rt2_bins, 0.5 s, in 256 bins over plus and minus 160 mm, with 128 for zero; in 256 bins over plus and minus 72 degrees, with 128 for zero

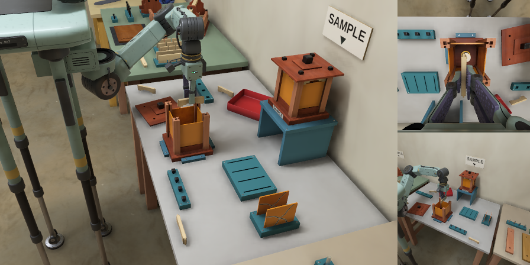R 510 -230 216, 0 1 -100, 1 100 1, 9. Base. Camera 204 -1265 859, 25 77 -59, 95 -30 2

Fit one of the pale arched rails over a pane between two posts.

0 121 101 119 128 128 129 255 128 128 128
